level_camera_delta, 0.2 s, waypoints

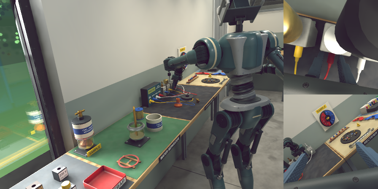R 791 378 1602, -58 7 81, 78 34 53, 110. L 235 518 1751, -28 94 19, 56 0 83, 32. Base. Camera 567, -3 31 95, 100 10 0

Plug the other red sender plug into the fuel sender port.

R500500500 L501498500500500500500
